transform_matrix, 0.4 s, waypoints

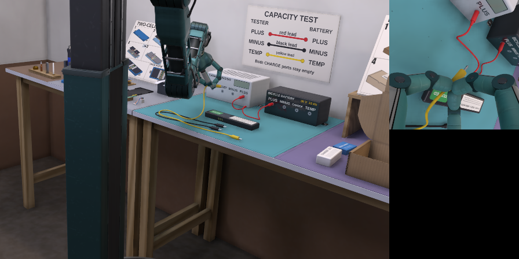R 164 491 110, 53 27 -80, 80 -48 36, 2, tips 0 -11 136, 5 3 133, -9 5 136. Base. Camera 354 -1216 512, -14 94 -32, 98 17 7
matrix: 0.288 0.798 0.529 0.164 0.834 -0.481 0.272 0.491 0.471 0.363 -0.804 0.110; gripper: 0.002; thumb: 0.000 -0.011 0.136; index: 0.005 0.003 0.133; middle: -0.009 0.005 0.136
base: 0.000 0.000 0.000

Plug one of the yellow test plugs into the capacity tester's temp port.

matrix: -0.044 0.918 0.395 0.135 0.820 -0.192 0.539 0.587 0.570 0.348 -0.744 0.079; gripper: 0.000; thumb: 0.000 -0.006 0.132; index: 0.001 0.001 0.130; middle: -0.001 0.000 0.130
